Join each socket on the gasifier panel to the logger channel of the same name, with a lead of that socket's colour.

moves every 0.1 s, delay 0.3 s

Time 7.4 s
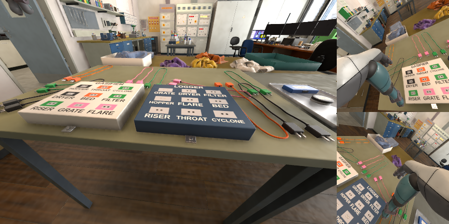C535 R532475341500600500479500598119t521486652i530630654m506630655e625494309 L417485326500600500520500402119t521514652i530370654m506370654e350500242 E489535

hold
R500499500 L500499500
R500496500e500496499 L500496499e501501504
R500492499e501492497 L500492499e502500507
R501489498e501489497 L500489499e503497506
R501486499e500487497 L501487499e503493505
R500483499e499484497 L501483499e503489504
R500481499e499482497 L500480500e504486503
R500477499501500500500e498481497 L500477499e504484503
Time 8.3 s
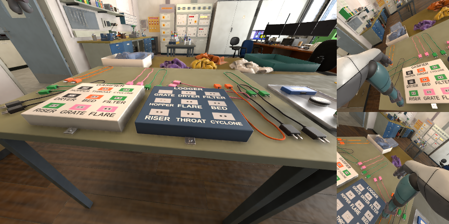C535 R532474341500600500479500598119t521486652i530630654m506630655e625494309 L417485327500600500520500402119t521514652i530370654m506370654e351502245 E489535

R500475499e497480498 L500477499e505484504
R500476499e497479497 L500476500e504482502
R500480500e499480496 L500479500e503482499
R500482500e499482497 L500481499e503484499
R500481500e499482497 L500481500501500500500e503483499
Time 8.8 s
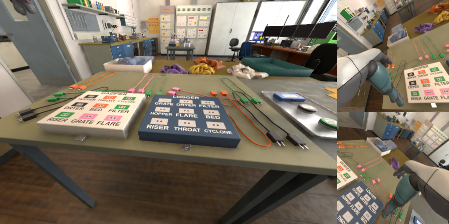C535 R532474344500600500479500598119t521486652i530630654m506630655e623495312 L416485330500600500520500402119t521514652i530370654m506370654e352506251 E489535

R500480500e500480496 L500481501e503482499
R500480500e500479495 L500480500e503481498
R500481500e500481496 L501480499e503482499
R500480500e500481496 L500480500e503482500
R500480500e500480496 L500481501e503481499
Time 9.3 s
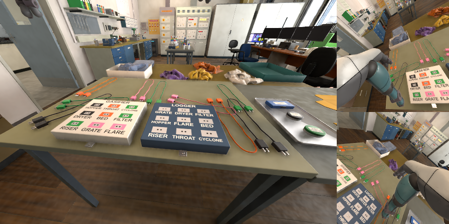C535 R531476348500600500479500598119t521486652i530630654m506630655e621498314 L415486334500600501520501402119t521514652i530370654m506370654e353509255 E489535

R500480500e500480496 L499481500e503481498
R500480500e500481496 L500480500e503481499
R500483500e500482497 L500482500e503483499
R500481500e500481496 L500481500e502482500
R500480501e500480496 L500480500e503482500
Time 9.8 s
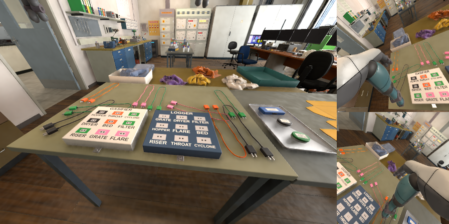C535 R530477352500600500479500598119t521486652i530630654m506630655e620499316 L414488338500600501520501402119t521514652i530370654m506370654e354511258 E489535

R500480500e499481497 L500480500e503482500
R499481500e499482497 L500481501e503482500
R499483501e499483498 L500483501e503484500
R500483501e500483498 L500483500e502484500
R500479500e500480497 L500480500e503481499
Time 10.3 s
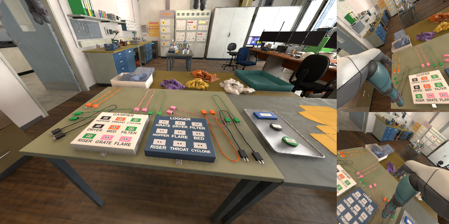C535 R529479356500600500479500598119t521486652i530630654m506630655e619499317 L414489341500600501520501402119t521514652i530370654m506370654e355512261 E489535

R500479500e499480497 L500479500e503481500
R500480500e499481498 L500480500e503483501
R500479500e499480497 L500480500e503482501
R500481500e500482497 L500481500e503483501
R500482500e499483498 L500482500e503484501
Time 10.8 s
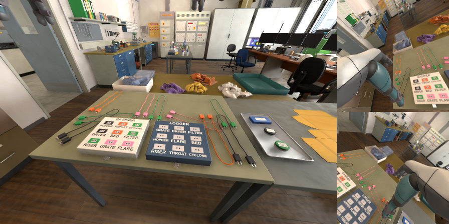C535 R528479359500600500479500598119t521486652i530630654m506630655e618501319 L413490344500600501520501402119t521514652i530370654m506370654e356515264 E489535

R500483500e500484498 L500483500e502484500
R500483500e500483498 L500483500e502484500
R500481500e500481498 L500481500e503482501
R500478500e499479497 L500478500e503480502
R500479500e500480497 L500479500e503481500
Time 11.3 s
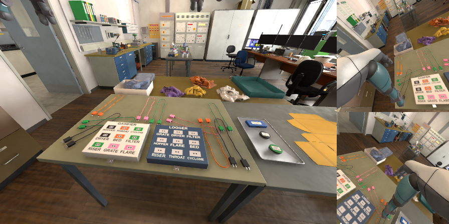C535 R528479361500600500479500598119t521486652i530630654m506630655e617501320 L413490347500600501520501402119t521514652i530370654m506370654e357516267 E489535

R500480500e500481497 L500480500e503482500
R500482500e500482498 L500482500e503483500
R500480500e500480497 L500480500e503482501
R500479500e500479497 L500479500e503481500
R500478500e500478496 L500479500e503480500
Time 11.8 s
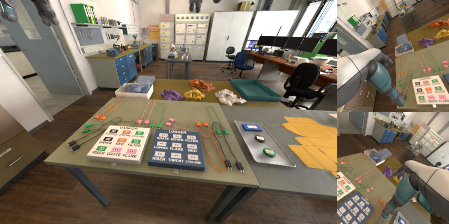C535 R527479364500600500479500598119t521486652i530630654m506630655e616501321 L412490350500600501520501402119t521514652i530370654m506370654e358517270 E489535

R500479500e500479496 L500479500e503480500
R500480499e500480496 L500481500e503482500
R500482500e501481496 L500482500e503483500
R500483501e502481495 L500483500e503483499
R500485501e502482495 L500485501e503484498
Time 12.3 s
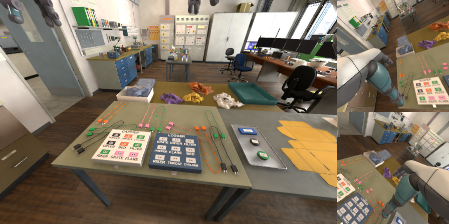C535 R527480367500600500479500598119t521486652i530630654m506630655e615502323 L411491353500600501520501402119t521514652i530370654m506370654e359519273 E489535

R500489501e503485495 L500489501e502487497
R499492501e502488496 L500492501e503491499
R500497501 L499497501499500500500e503498502
R500500502499500500500 L499500502e503502504
L499501502
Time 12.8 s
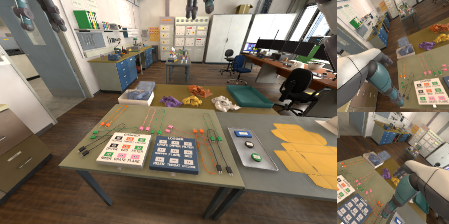C535 R526484372500600500479500598119t521486652i530630654m506630655e615505325 L410494358500600501520501402119t521514652i530370654m506370654e359523277 E489535

hold
hold
R500498498
hold
R500493498501500500500e500495498 L501492498e502494500
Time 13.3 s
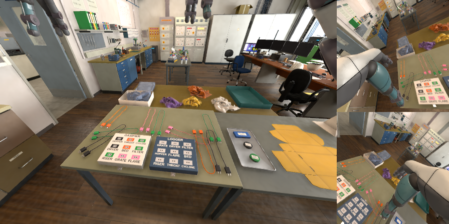C535 R525486374500600499479501598119t521486652i530630654m506630655e614506326 L410497360500600500520500402119t521514652i530370654m506370654e360526279 E489535

R501482496e500486496 L501482497501500501500e503485498
R501471494502500500500e498477493 L501471495e506478497
R501468493e498473491 L502467494501500500500e509476498
R501470495501500500500e500472488 L501469495501500500500e510477497
R501477499e501474487 L500477498e509481496
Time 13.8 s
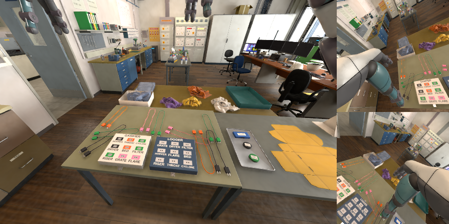C535 R525484374500600500479500598119t521486652i530630654m506630655e614505326 L410495360500600501520501402119t521514652i530370654m506370654e361525279 E489535

R500482502e501478487 L500483501e510485496
R499487505e500480487 L500488505e512488496
R499495507499500500500e501484486 L498495507499500500500e511491493
R498505508498500500500e500495493 L498507507498500500500e507500496
R499508506 L499509505
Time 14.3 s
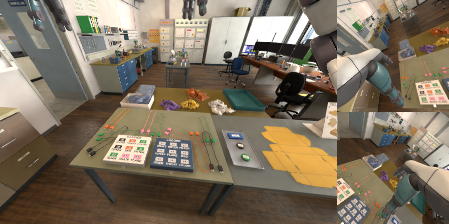C535 R523484383500600502479498598119t521486652i530630654m506630655e611505331 L408494369500600502520502402119t521514652i530370654m506370654e363528289 E489535

hold
hold
hold
E501502
E506519
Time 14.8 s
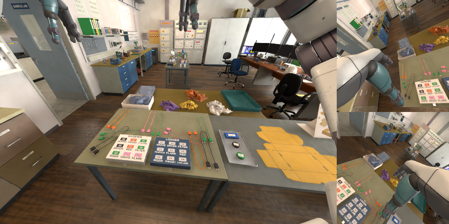C535 R521491393500600499479501598119t521486652i530630654m506630655e609508335 L406502379500600499520499402119t521514652i530370654m506370654e365533294 E489535

E516548
E527580
E535602
E536604
E530586
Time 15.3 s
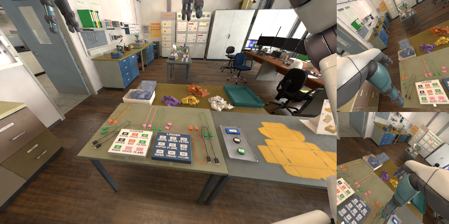C539 R525488393500600500481500598119t521486652i530630654m506630655e612506333 L409499381500600500518500402119t521514652i530370654m506370654e367531298 E490539

E518553
hold
hold
hold
hold
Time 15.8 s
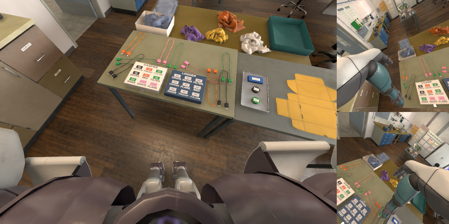C566 R551481394500600500498500600119t521486652i530630654m506630655e627498320 L435491401500600500501500400119t521514652i530370654m506370654e380523326 E499567

hold
hold
hold
Li498500500m500510500
Li496500500m500537493
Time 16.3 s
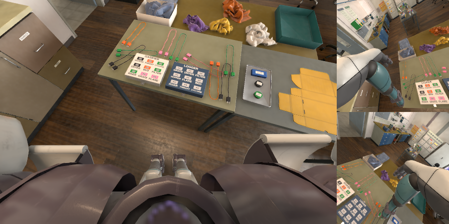C568 R553480394500600500499500600119t521486652i530630654m506630655e628498320 L437491403500600500500500400119t521514652i530370654m506370654e380523328 E500569

Li494500499m501564468
Li494500499m502559450
Lm503533450
hold
hold
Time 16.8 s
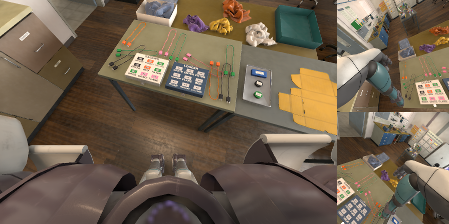C568 R553480394500600500499500600119t521486652i530630654m506630655e628498320 L437491403500600500500500400101t521514652i526371653m505413644e380523328 E500569

Lm500500497
hold
Ri499500500m500494500
Ri496500500m500465495
Ri494500499m501435470
Ri493500499m502439449
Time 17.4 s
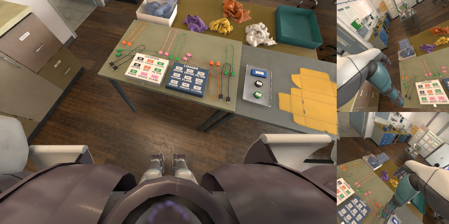C568 R553480394500600500499500600119t521486652i530630654m506630655e628498320 L437491403500600500500500400085t522514652i522371653m508446593e380523328 E500569

Rm503466449
Rm502489470
hold
Rm500499496
hold
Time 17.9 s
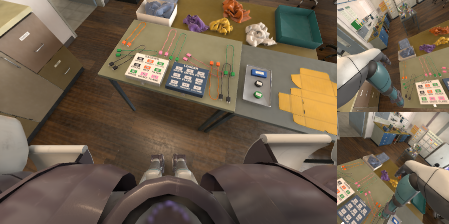C568 R553480394500600500499500600086t521486652i522629653m508557605e628498320 L437491403500600500500500400085t522514652i522371653m508446593e380523328 E500569

L500501500
L498503500499501501500
L496508500498504502500
L493514500498507503500e489503493
L490520500498510504500e484504489
L486524499497512506500e482505487
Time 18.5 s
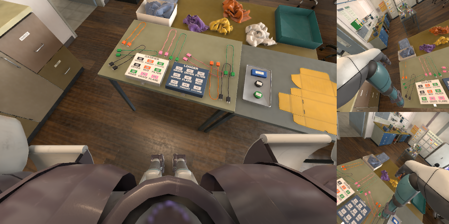C568 R553480394500600500499500600085t521486652i521629653m508554593e628498320 L437491403499600500500500400085t522514652i522371653m508446593e380523328 E500569

L483529498496515506500e480506484
L481535497495517506500e476508481
L478539496494519505500e474508478
L476544495494520505500e473510475
L474546493494521504500e472509472
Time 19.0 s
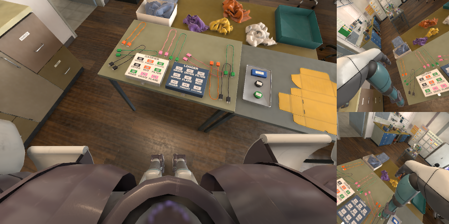C568 R553480394500600500499500600085t521486652i521629653m508554593e628498320 L431501402490599496483494402085t522514652i522371653m508446593e372526322 E500569

L472550489494522502500e471509469
L471553486494522501500e470510466
L471552484494522499500e472509464
L471553482495521497500e473509462
L471552479496520495500e474508460
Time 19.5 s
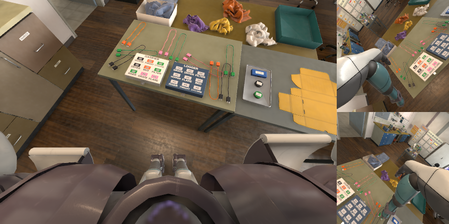C568 R553480394500600500499500600085t521486652i521629653m508554593e628498320 L417527398477597491446480418085t522514652i522371653m508446593e357531308 E500569

L472551477496519494500e477507461
L473547477498517493500e479505461
L475544476499514492500e481504461
L478543475499512492500e484505463
L480537477501510492500e486503465
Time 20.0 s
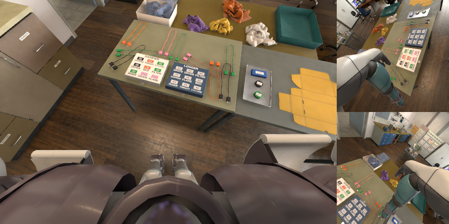C568 R553480394500600500499500600085t521486652i521629653m508554593e628498320 L401556388478597492418478447085t522514652i522371653m508446593e343535287 E500569

L482532479501508492500e488501467
L484529480501507493500e491502472
L487522484502505494500e493501476
L489518486502503495500e494500479
L492515489501502496500
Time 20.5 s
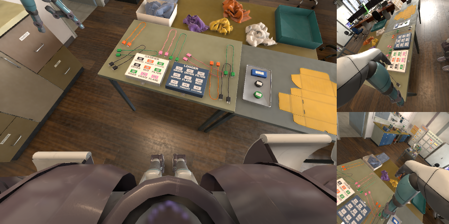C568 R553480394500600500499500600085t521486652i521629653m508554593e628498320 L390578375491600496406490467085t522514652i522371653m508446593e335537267 E500569

L495508493501502497500
L497504497
hold
hold
hold
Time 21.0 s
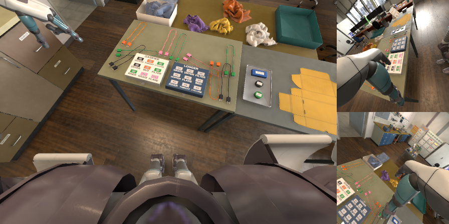C568 R553480394500600500499500600085t521486652i521629653m508554593e628498319 L385586368500600500404500473085t522514652i522371653m508446593e332537257 E500569

hold
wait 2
B507502494
B520505483
B534508471
B546510461
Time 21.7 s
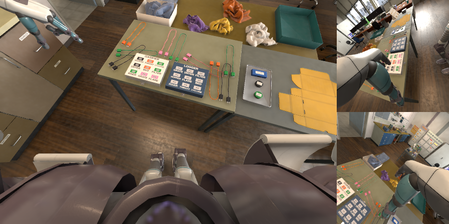C568 R553480394500600500499500600085t521486652i521629653m508554593e628498320 L385587368500600500404500473085t522514652i522371653m508446593e332537256 E500569

B555511454
B559512450
B559512450
B554512454
B547510460
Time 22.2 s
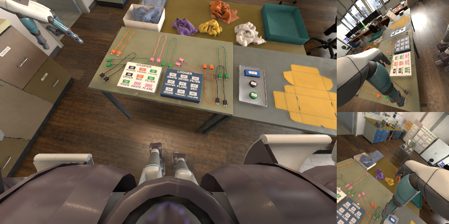C568 R553480394500600500499500600085t521486652i521629653m508554593e628498320 L385587368500600500404500473085t522514652i522371653m508446593e333537257 E500569

B537508468
B524505479
B510502491
hold
hold
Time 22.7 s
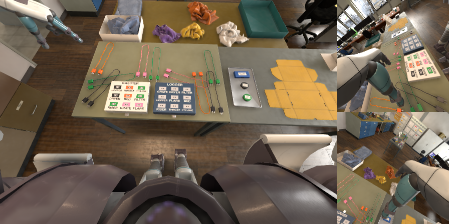C568 R553480394500600500499500600085t521486652i521629653m508554593e628498319 L385587368500600500404500473085t522514652i522371653m508446593e332537259 E500569

hold
hold
hold
hold
L500499501
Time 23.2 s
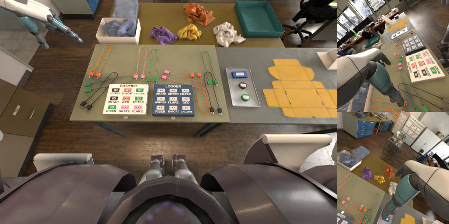C568 R553479394500600500499500600085t521486652i521629653m508554593e628498321 L385586368500600500404500473085t522514652i522371653m508446593e332537258 E500569

hold
hold
hold
hold
hold
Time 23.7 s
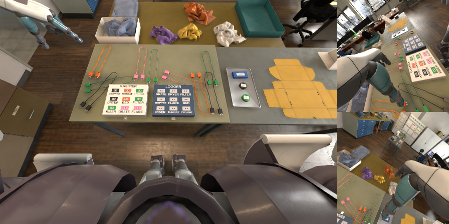C568 R553480394500600500499500600085t521486652i521629653m508554593e628498319 L385587367500600500404500473085t522514652i522371653m508446593e332537256 E500569

R499501502
R498501499500499501500
R496502498499498502500
R494505498498497503500
R491507500498496504500
